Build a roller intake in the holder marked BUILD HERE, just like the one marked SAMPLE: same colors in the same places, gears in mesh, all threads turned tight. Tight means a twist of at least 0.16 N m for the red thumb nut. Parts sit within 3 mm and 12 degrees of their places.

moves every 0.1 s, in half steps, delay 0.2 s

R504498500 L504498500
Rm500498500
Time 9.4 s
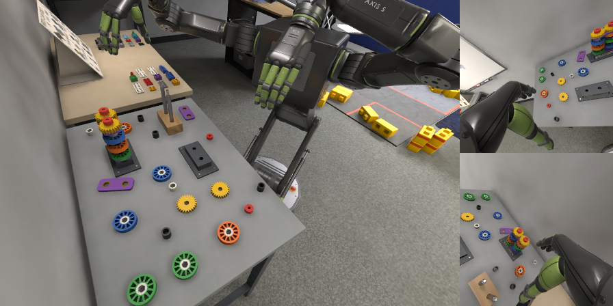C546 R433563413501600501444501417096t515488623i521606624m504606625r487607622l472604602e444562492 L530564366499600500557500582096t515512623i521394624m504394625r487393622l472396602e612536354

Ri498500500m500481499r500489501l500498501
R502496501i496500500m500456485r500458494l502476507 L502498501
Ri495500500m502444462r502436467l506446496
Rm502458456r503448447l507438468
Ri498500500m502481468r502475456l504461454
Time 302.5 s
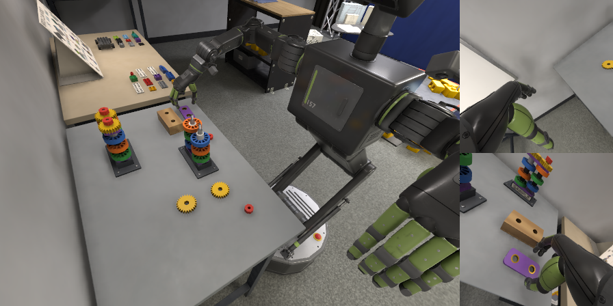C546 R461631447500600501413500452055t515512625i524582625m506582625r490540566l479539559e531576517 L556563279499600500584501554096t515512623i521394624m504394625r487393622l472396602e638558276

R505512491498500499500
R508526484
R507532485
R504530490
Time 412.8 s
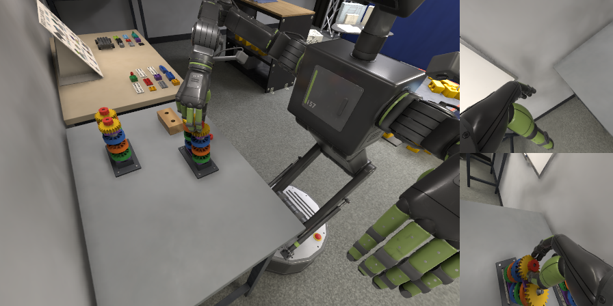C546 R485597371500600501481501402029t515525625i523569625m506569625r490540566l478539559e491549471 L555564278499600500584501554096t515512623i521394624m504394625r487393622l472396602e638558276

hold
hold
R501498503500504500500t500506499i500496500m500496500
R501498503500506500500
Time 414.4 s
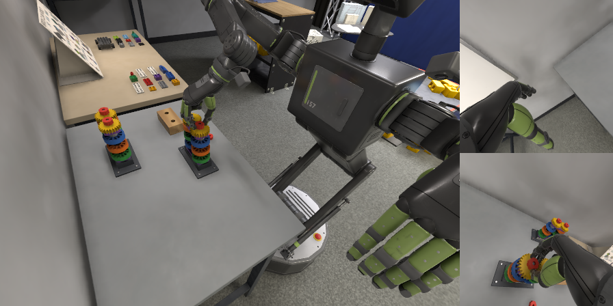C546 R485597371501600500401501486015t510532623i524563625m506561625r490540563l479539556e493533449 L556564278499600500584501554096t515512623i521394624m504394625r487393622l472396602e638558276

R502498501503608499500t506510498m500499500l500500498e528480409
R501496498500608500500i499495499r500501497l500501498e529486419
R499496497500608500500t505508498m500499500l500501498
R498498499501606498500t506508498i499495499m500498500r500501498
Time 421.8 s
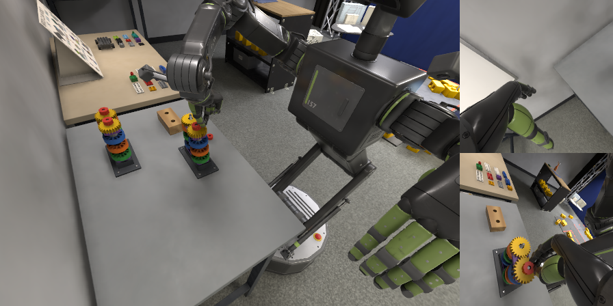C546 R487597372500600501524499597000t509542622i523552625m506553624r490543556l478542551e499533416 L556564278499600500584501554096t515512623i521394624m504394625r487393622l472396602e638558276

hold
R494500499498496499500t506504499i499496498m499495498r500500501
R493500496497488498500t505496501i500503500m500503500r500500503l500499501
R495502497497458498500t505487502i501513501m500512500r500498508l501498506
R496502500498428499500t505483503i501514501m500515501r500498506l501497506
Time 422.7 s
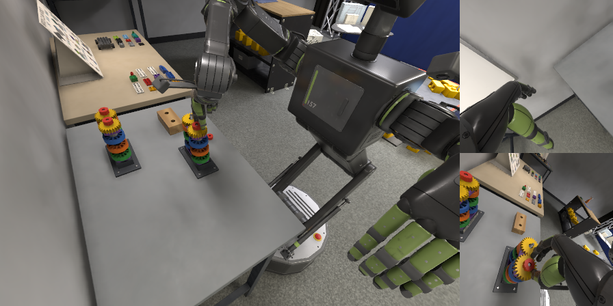C546 R486597371500600500466500594025t513527624i524568626m506568625r490541563l479539558e500531419 L556564278499600500584501554096t515512623i521394624m504394625r487393622l472396602e638558276

R502496504500392500500t499503500r500500502
R502496504498394499500t498505499e489498583
R502498501498394499500t498504500i500499501r500500501
R502498501500394500500
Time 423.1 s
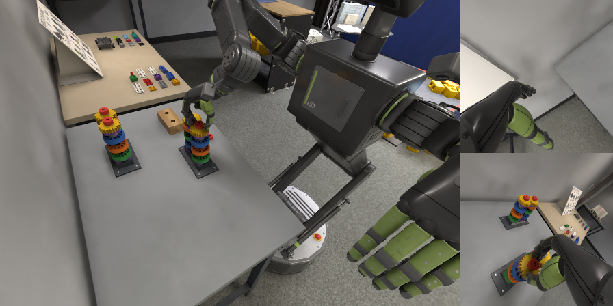C546 R485597371501600501408500538032t516522625i523569625m506568625r490540565l479539560e498527432 L556564278499600500584501554096t515512623i521394624m504394625r487393622l472396602e638558276

R500498500500394500500e482536602
R499500502498394499500
R501500503498398499500
R501500503498404499500e495550572
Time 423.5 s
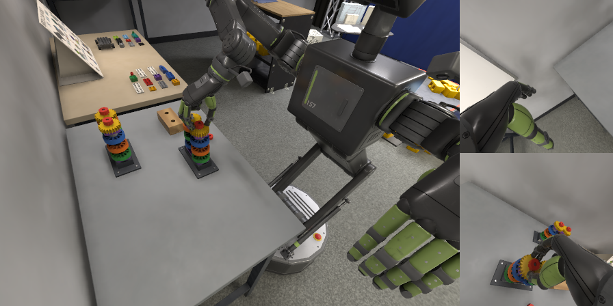C546 R485597371501600501409501459028t515525625i523568626m506568625r490540566l479539560e495532453 L556564278499600500584501554096t515512623i521394624m504394625r487393622l472396602e638558276

R501498503498410499500
R501498503498416499500
R500498500498426499500e485552517
R497498501498456499500
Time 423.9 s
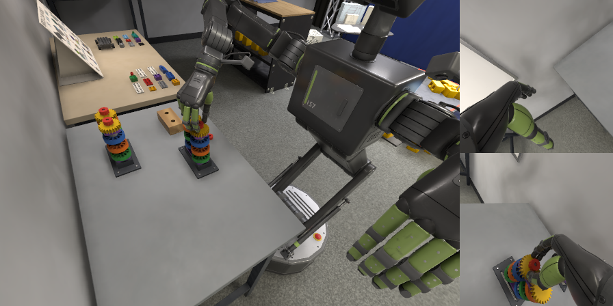C546 R485597371500600501458501409028t515525625i523568626m506568625r490540566l479539560e493542469 L556564278499600500584501554096t515512623i521394624m504394625r487393622l472396602e638558276

hold
hold
R503498502
Rt500505500i500494500m500495500
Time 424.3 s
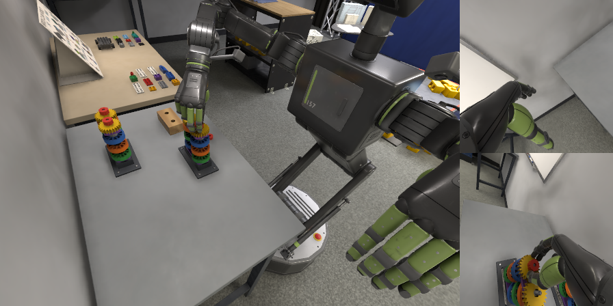C546 R485597371500600500484500401028t515525625i523568626m506568625r490540566l479539560e491549471 L555564278499600500584501554096t515512623i521394624m504394625r487393622l472396602e638558276

R501498503500504500500
R501500503500506500500t500505500i500493499
R502500501500508500500i500493499m500495500
R502498501500518500500t500500499i500498499m500495500
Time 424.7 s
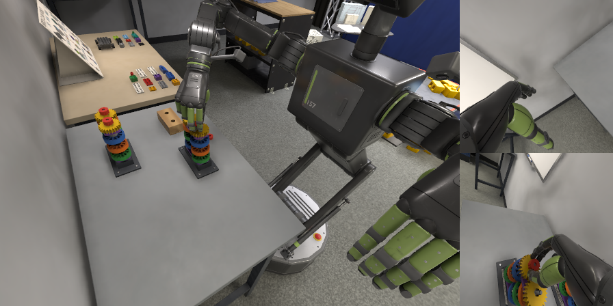C546 R485597371500600500482500402021t515528625i524563626m506564625r490540566l479539560e491549471 L555564278499600500584501554096t515512623i521394624m504394625r487393622l472396602e638558276

R501498503500546500500t500503499m500499500
R502500504500572500500t501510498i499498499m500499499r500500499l500500499
R502498504500586500500t502515497i499495499m500497498r500500497l501500497
R501498503500592500500t502515496i499494498m499494497
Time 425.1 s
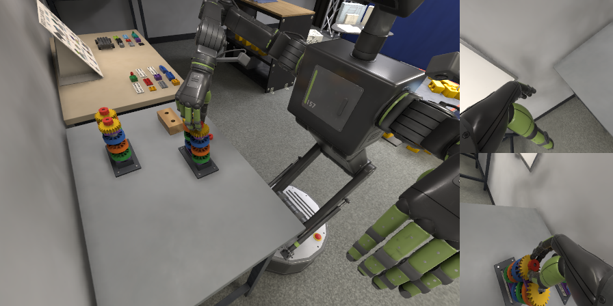C546 R485597371501600500458501409020t514527624i524562625m506563626r490540566l479539560e492547470 L555564278499600500584501554096t515512623i521394624m504394625r487393622l472396602e638558276

R501498503500598500500t503510497i499495499r500500497e507446424
R501498503500604500500t505508498i499497499r500500497l501500497
R498498503500608500500t508509498i499497499m500492497
R501498503500458500500r500500497e498518538
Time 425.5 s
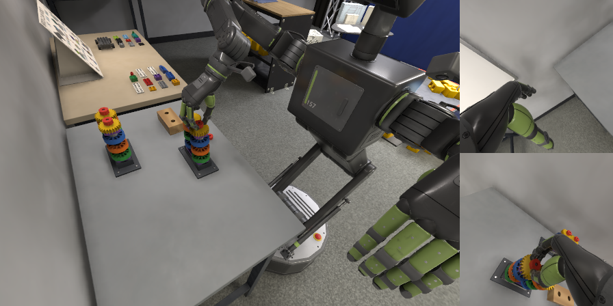C546 R485597371501600500409501458016t510531624i524559625m506565626r490540563l479539557e493537459 L556564278499600500584501554096t515512623i521394624m504394625r487393622l472396602e638558276

Rt503510498i500499500m500491497r500500497l500500498
Rt500510497m500493497l500500498
Rt497509497r500501497
Rt496508497i499497499m500493497l500501498
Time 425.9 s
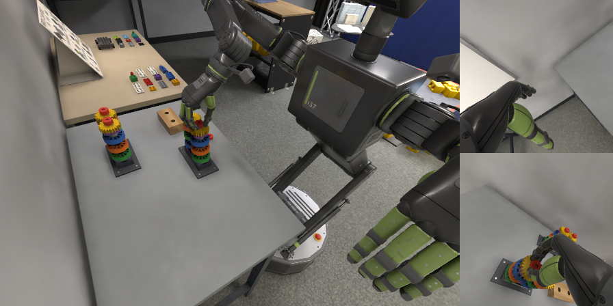C546 R485597371501600501412501452014t519532624i524559625m506563625r491540559l479539554e493536458 L555564278499600500584501554096t515512623i521394624m504394625r487393622l472396602e638558276

Rt495507498
Rt497504499i500499500m500496499
Rt500501500i501500500m500499500r500500501l500499501
Rt501499500i500502500m500502500l500499501
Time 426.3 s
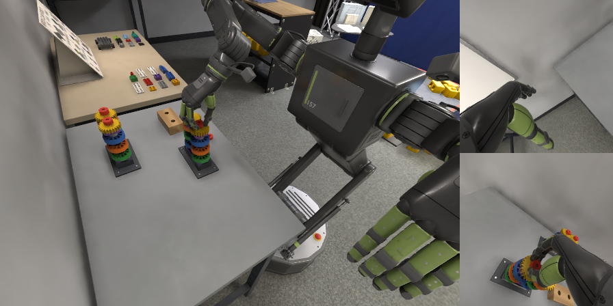C546 R486597371501600501413501451014t518531624i523558625m506563625r491541557l479540552e493537459 L556564278499600500584501554096t515512623i521394624m504394625r487393622l472396602e638558276

Rt501497500i500504500m500504500
Rt500496500i500506500m500505500
Ri500504500
Rt499498500i500505500m500501500r500500502l501500502
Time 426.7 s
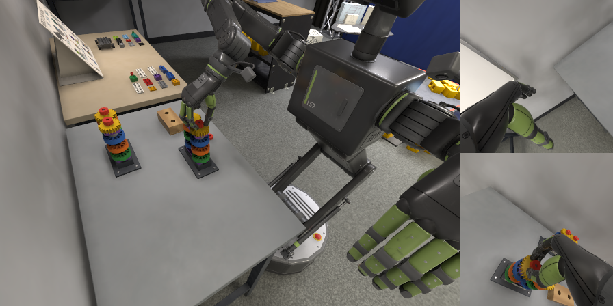C546 R485597371501600500413501451019t519529624i524561625m506566625r491540558l478539552e493537459 L556564278499600500584501554096t515512623i521394624m504394625r487393622l472396602e638558276

Rt498498500r500500504l500500503
Rt497498500i500503500
Rl500501504
Rt498499500r499500502l500500503
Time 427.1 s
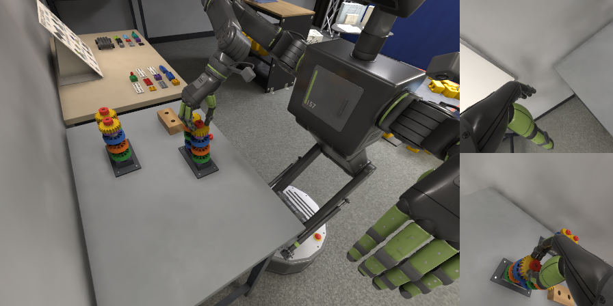C546 R485597371501600500413501451026t518526624i524567625m506569626r491540561l479539555e493537459 L556564278499600500584501554096t515512623i521394624m504394625r487393622l472396602e638558276

Rl500500503
Rr500500502
Rt499504501i500497501m500495500r500500503l501500502
R501498503500502500500t499504501
Rt500505500i500496500m500495500
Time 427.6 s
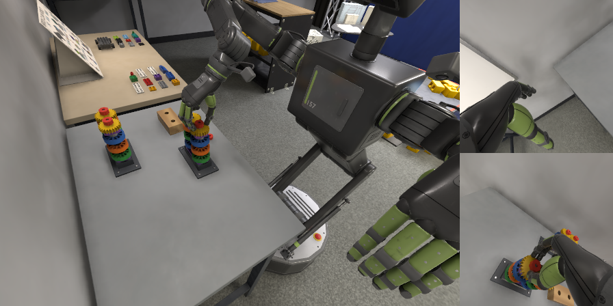C546 R485597371501600500413501451028t516525624i524568625m506568626r490540563l478539558e493537459 L556564278499600500584501554096t515512623i521394624m504394625r487393622l472396602e638558276

R501498503500502500500t500506500i500494500m500494500
R502498504500502500500t500502499i500494499m500499499
R502498504500502500500i500495500
R501498503500502500500i500494500m500500499
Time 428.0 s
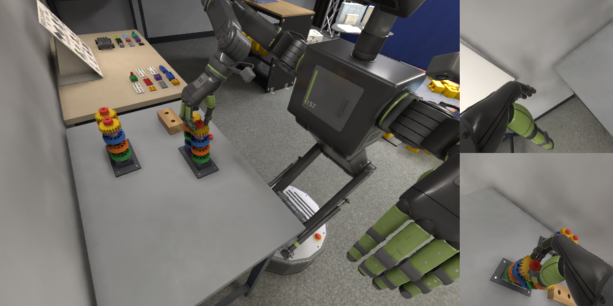C546 R485597371501600501412501452020t515529625i524563625m506564626r490540566l479539560e493537459 L556564278499600500584501554096t515512623i521394624m504394625r487393622l472396602e638558276

R501498503499502502500t501511497i499497499m500494498l500500499
R501498503499506502500t502522494i498493497m500489497r500500497l500500497
R501498503500512500500t502524492i498492496m499489496
R501498503500518500500t502522493m499489496r500500497
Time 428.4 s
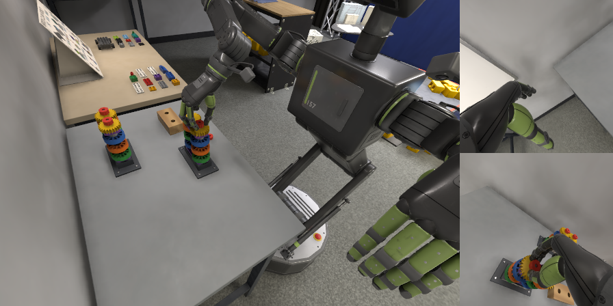C546 R485597371501600500412501453018t515529625i524559626m506564625r490540566l479539560e493537458 L555564278499600500584501554096t515512623i521394624m504394625r487393622l472396602e638558276

R502498501500522500500m499488495r500500497l501501498
R501498503500526500500l501501498
R502498504500526500500m500487495r500500497l501501498
R502498504500526500500t504523492i498491497m500486494r500500497l500500498
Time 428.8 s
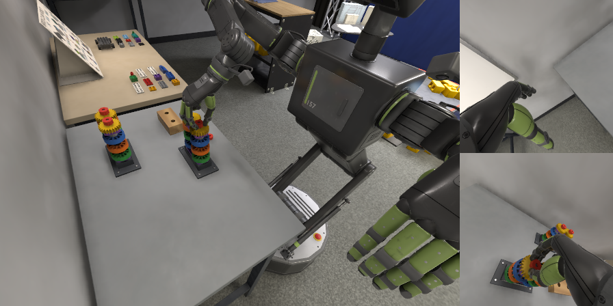C546 R485597371501600500406501465014t515532624i524559625m506563626r490540562l479540557e493535455 L556564278499600500584501554096t515512623i521394624m504394625r487393622l472396602e638558276

R501498503500526500500t505526490i498490496m500485493l500500498
R501498503500526500500t506529489i498489496m499483493r500501497l500500498
R500498504500526500500m499483492l500501498
R500498504501526498500t508528489
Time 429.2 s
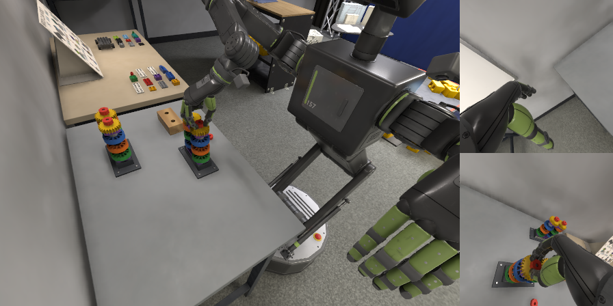C546 R486597371500600500401500484014t512532624i524558625m507564626r490540559l479540554e494533449 L556564278499600500584501554096t515512623i521394624m504394625r487393622l472396602e638558276

R501498506501526498500m498482492r499501499l500501498
R502498504500524500500
R501498503500518500500t511529488m498481491r500501499
R501498506500512500500
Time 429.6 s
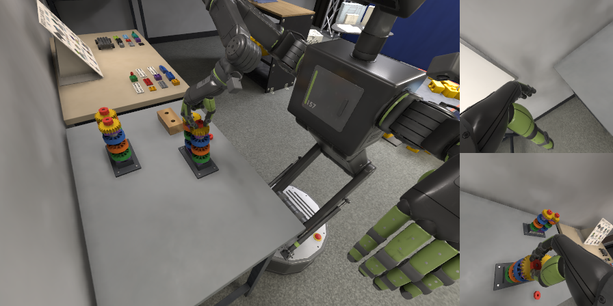C546 R486597371501600501400501503013t510532624i524556624m508564626r490541557l478541552e494532444 L556564278499600500584501554096t515512623i521394624m504394625r487393622l472396602e638558276

R501498506500510500500t513529489i498492497r500501499
R501498506500510500500
R500498504500510500500
R500498504500510500500t514529488
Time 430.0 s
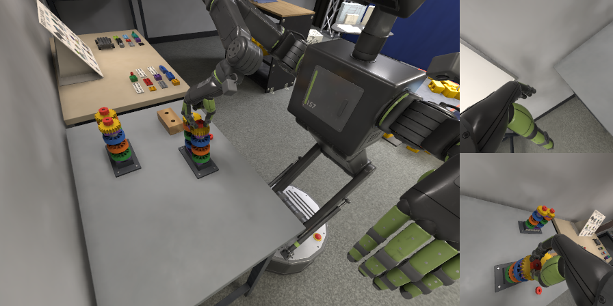C546 R486597371501600500401501513013t510532624i524556624m508564626r490542556l478542551e495531441 L556564278499600500584501554096t515512623i521394624m504394625r487393622l472396602e638558276

R501498506500510500500e505492491
R501498506500510500500
R500498504500510500500t514529488m496480490
R500498504500510500500
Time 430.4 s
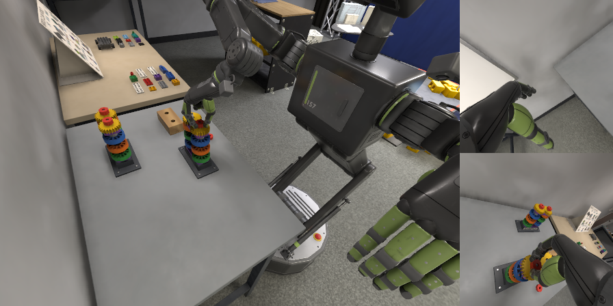C546 R486597371500600500402500520013t512532624i524556624m509564626r490543556l478542551e495530440 L556564278499600500584501554096t515512623i521394624m504394625r487393622l472396602e638558276

R501498506500510500500
R501498503500498500500m500481491
hold
hold
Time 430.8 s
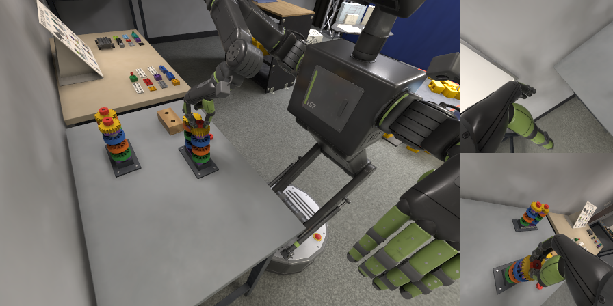C546 R486597371500600500403500526013t514532624i524556625m504564625r490543556l478542551e496530438 L556564278499600500584501554096t515512623i521394624m504394625r487393622l472396602e638558276

hold
hold
Rt507523492i498492497m501486494
Rt503509498i499497499m501494498
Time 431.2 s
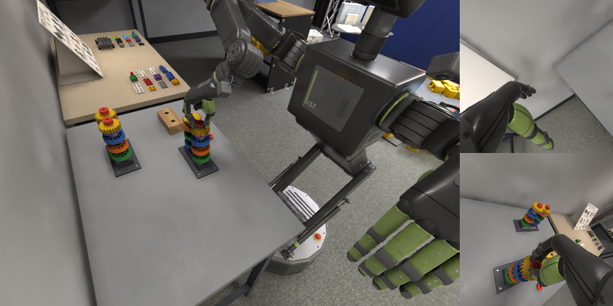C546 R485597371500600500403500523013t516532624i524557625m504563625r490543556l478542551e496530438 L556564278499600500584501554096t515512623i521394624m504394625r487393622l472396602e638558276

Rt500499500i500501500m500501500
Rt500497500i500503500m499503500
Rt500496500i500505500m499505500
Rt500487499i501517500m500515500r500498503l500499501
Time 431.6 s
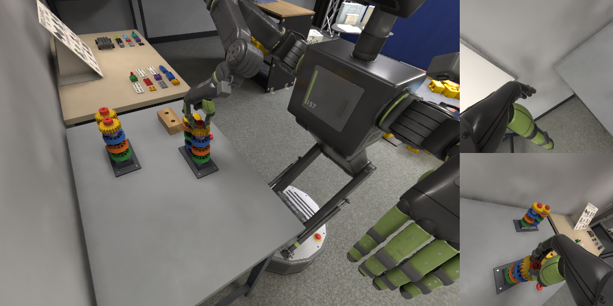C546 R485597371500600500403500523015t515530625i524557625m505564626r490543556l478542551e496530438 L556564278499600500584501554096t515512623i521394624m504394625r487393622l472396602e638558276

R501498503i499518500m501510500r500498506l500498505
Rt500492499i499512500m502505499r500499505l500498504
Rt500499500i499503500m502499500r500500503l501499506
Rr500500502
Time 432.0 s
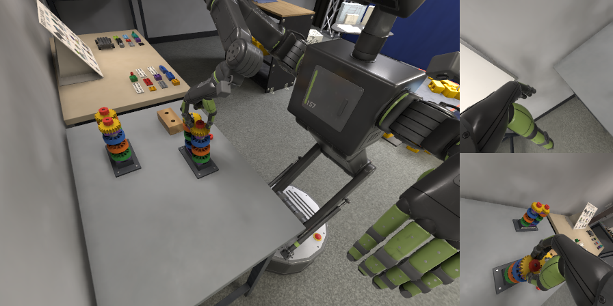C546 R485597371500600501403500524039t515520624i525572625m504576626r490541558l478541552e496530438 L556564278499600500584501554096t515512623i521394624m504394625r487393622l472396602e638558276

R501496503r500500502l501500504
R501480503r500500502l500500502
R501462506r500500502
R503462518500502500500r500500502
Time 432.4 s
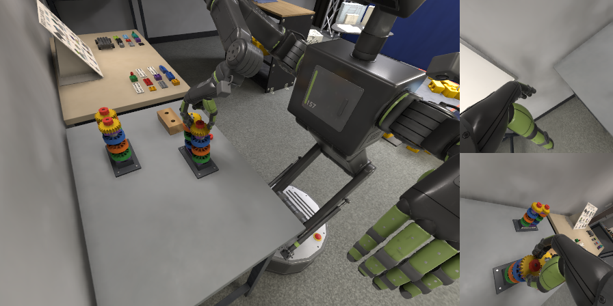C546 R485597371500600501403500524042t515518624i524575625m506575626r490541562l479539558e496530438 L556564278499600500584501554096t515512623i521394624m504394625r487393622l472396602e638558276

R505472534500506500500r500500502
R511486558500508500500
R514496581500508500500
R515510591500510500500
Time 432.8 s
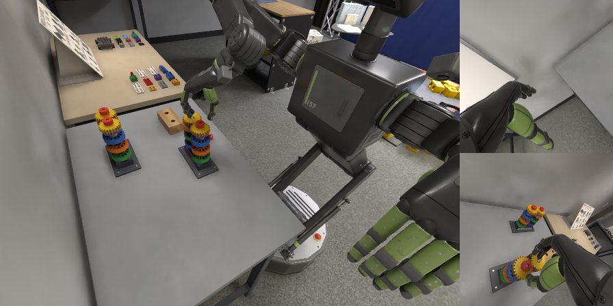C546 R486590374500600501403500526042t515518624i524575625m506575626r490541565l478539559e497527442 L556564278499600500584501554096t515512623i521394624m504394625r487393622l472396602e638558276

R516522589500510500500e504512570
R516544578500510500500e499518556
R512564564501512498500e491528537
R508582547501512498500
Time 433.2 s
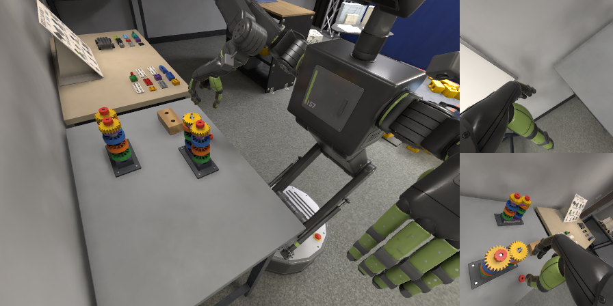C546 R489592393500600500405500532042t515518624i524575625m506575626r490541565l478539559e497529458 L556564278499600500584501554096t515512623i521394624m504394625r487393622l472396602e638558276

R506592532500512500500
R504594521500510500500
R503588514501508498500
R502572508500508500500e480530471
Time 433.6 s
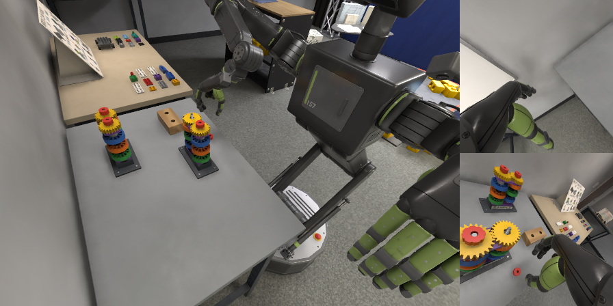C546 R491610403500600500409500541041t515518624i524575625m506575626r490541565l478539559e494537462 L556564278499600500584501554096t515512623i521394624m504394625r487393622l472396602e638558276

R502552504
R502532501500502500500
R501518503
R501506503
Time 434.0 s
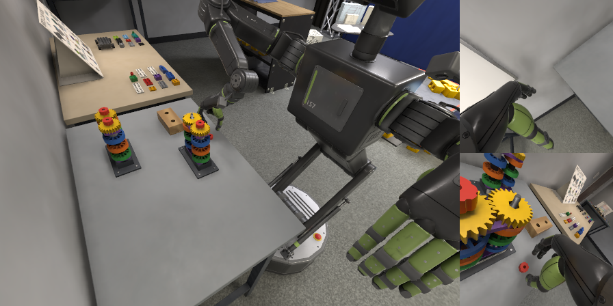C546 R491626405500600500411500545041t515518624i524575625m506575626r490541565l478539559e489544457 L555564278499600500584501554096t515512623i521394624m504394625r487393622l472396602e638558276

hold
hold
R500518500
R498538499502498501500
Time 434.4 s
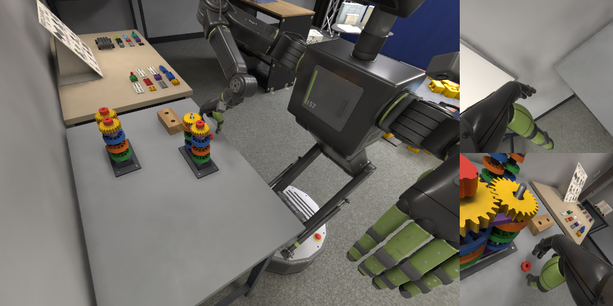C546 R491629405501600500411500546041t515518624i524575625m506575626r490541565l478539559e489545456 L555564278499600500584501554096t515512623i521394624m504394625r487393622l472396602e638558276

R497542501
R499536502
R501520503
hold
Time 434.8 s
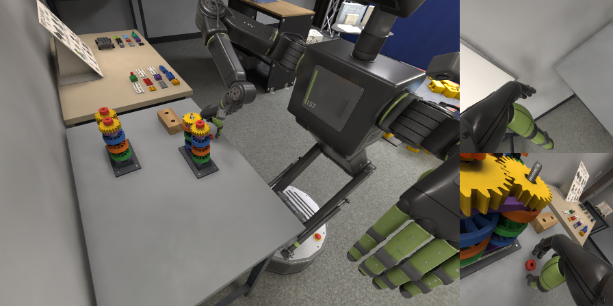C546 R491635405500600501411500545041t515518624i524575625m506575626r490541565l478539559e487549453 L556564278499600500584501554096t515512623i521394624m504394625r487393622l472396602e638558276

R502498501
hold
hold
hold
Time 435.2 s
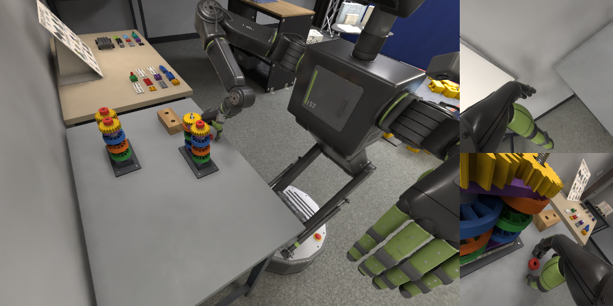C546 R491638405500600501411500545041t515518624i524575625m506575626r490541565l478539559e486551452 L556564278499600500584501554096t515512623i521394624m504394625r487393622l472396602e638558276

hold
R500498500
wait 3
Rt500505500i500496500m500494499
hold
Ri500496500
